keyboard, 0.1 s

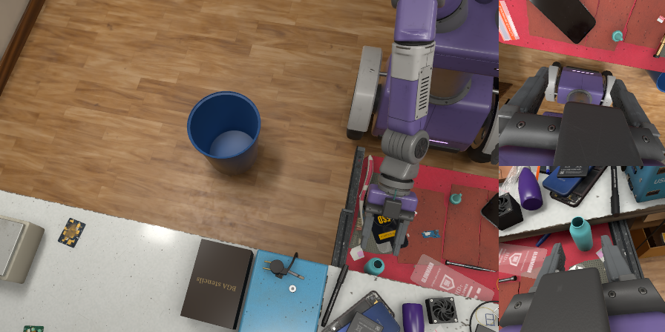R 186 985 177, -20 57 -80, -97 1 24, 56. L 464 894 322, 0 100 0, -97 0 24, 94. Camera 1762, -9 93 35, 100 9 0

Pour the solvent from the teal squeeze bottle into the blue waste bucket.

R> a2 f6 s10 x8
